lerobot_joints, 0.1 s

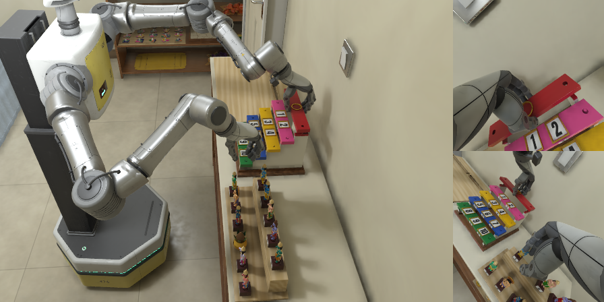R joints 43 70 -22 118 75 -78 23, 630 -337 235, 0 0 -100, 90 44 0, 28, tips 15 29 134, 25 73 135, 7 73 135, -11 74 131. L joints 100 17 -91 61 70 -66 78, 823 -77 219, 2 0 -100, -100 -9 -2, 39, tips 14 -21 134, 25 -77 135, 6 -77 135, -11 -77 131. Torso joints 670. Base. Camera 605 -1189 1045, -2 73 -68, 100 4 1
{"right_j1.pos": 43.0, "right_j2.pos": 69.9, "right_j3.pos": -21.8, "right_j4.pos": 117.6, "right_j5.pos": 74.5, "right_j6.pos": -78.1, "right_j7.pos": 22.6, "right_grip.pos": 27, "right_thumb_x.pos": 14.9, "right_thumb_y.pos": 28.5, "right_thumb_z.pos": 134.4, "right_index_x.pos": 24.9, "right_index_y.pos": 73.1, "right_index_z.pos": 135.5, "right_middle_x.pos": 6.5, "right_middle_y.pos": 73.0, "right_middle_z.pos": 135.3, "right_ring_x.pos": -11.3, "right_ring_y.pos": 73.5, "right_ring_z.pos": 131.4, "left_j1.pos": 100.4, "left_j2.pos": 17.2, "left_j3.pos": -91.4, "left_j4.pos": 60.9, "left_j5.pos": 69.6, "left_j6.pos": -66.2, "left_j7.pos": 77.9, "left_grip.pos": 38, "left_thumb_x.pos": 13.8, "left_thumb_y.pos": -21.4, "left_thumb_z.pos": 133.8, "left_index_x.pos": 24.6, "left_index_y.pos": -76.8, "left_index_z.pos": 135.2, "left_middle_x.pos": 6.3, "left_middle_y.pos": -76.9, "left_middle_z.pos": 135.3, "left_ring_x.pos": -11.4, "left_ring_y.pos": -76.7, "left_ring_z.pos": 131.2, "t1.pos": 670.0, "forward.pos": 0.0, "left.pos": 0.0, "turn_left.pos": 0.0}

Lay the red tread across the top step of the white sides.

{"right_j1.pos": 42.9, "right_j2.pos": 69.9, "right_j3.pos": -21.8, "right_j4.pos": 117.6, "right_j5.pos": 74.5, "right_j6.pos": -78.0, "right_j7.pos": 22.6, "right_grip.pos": 27, "right_thumb_x.pos": 14.9, "right_thumb_y.pos": 29.0, "right_thumb_z.pos": 133.9, "right_index_x.pos": 25.0, "right_index_y.pos": 73.1, "right_index_z.pos": 135.4, "right_middle_x.pos": 6.6, "right_middle_y.pos": 73.6, "right_middle_z.pos": 135.3, "right_ring_x.pos": -11.3, "right_ring_y.pos": 73.8, "right_ring_z.pos": 131.5, "left_j1.pos": 99.3, "left_j2.pos": 17.1, "left_j3.pos": -91.8, "left_j4.pos": 61.1, "left_j5.pos": 68.3, "left_j6.pos": -65.3, "left_j7.pos": 78.7, "left_grip.pos": 24, "left_thumb_x.pos": 12.8, "left_thumb_y.pos": -37.5, "left_thumb_z.pos": 131.0, "left_index_x.pos": 23.7, "left_index_y.pos": -68.4, "left_index_z.pos": 133.2, "left_middle_x.pos": 6.7, "left_middle_y.pos": -71.5, "left_middle_z.pos": 134.2, "left_ring_x.pos": -11.5, "left_ring_y.pos": -74.6, "left_ring_z.pos": 130.5, "t1.pos": 670.0, "forward.pos": 0.0, "left.pos": 0.1, "turn_left.pos": 0.0}
